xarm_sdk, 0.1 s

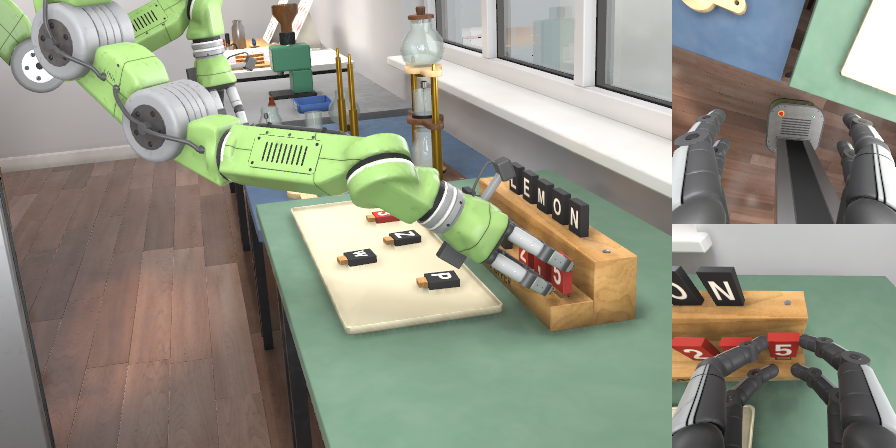R 558 -587 70, 78 -19 -59, -20 -98 4, 32, tips 18 -24 146, 18 24 146, -18 15 145, -18 -14 144. L 346 168 147, 6 -5 -100, 10 -99 5, 126, tips 18 74 147, 18 -74 147, -18 -74 147, -18 74 147. Base. Camera -14 -1406 460, 33 89 -31, 93 -36 -8
right.set_servo_cartesian([557.8, -586.9, 69.5, 176.0, -53.7, -8.6])
right.set_gripper_position(213)
right.move_thumb(18.3, -23.7, 146.4)
right.move_index(18.4, 23.8, 146.5)
right.move_middle(-18.4, 15.2, 144.5)
right.move_ring(-18.4, -14.4, 144.3)
left.set_servo_cartesian([346.0, 168.4, 147.0, 177.0, -3.0, 5.7])
left.set_gripper_position(850)
left.move_thumb(18.4, 74.0, 146.6)
left.move_index(18.4, -74.1, 146.5)
left.move_middle(-18.4, -74.1, 146.5)
left.move_ring(-18.4, 74.1, 146.5)
base.move(0.0, 0.0, 0.0)

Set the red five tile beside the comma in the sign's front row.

right.set_servo_cartesian([557.6, -586.9, 67.2, 176.1, -53.7, -8.6])
right.set_gripper_position(112)
right.move_thumb(18.3, -16.6, 144.4)
right.move_index(18.4, 14.4, 143.7)
right.move_middle(-18.4, 15.5, 144.7)
right.move_ring(-18.4, -14.2, 143.9)
left.set_servo_cartesian([345.9, 168.5, 147.1, 176.9, -3.0, 5.7])
base.move(0.1, 0.0, 0.0)
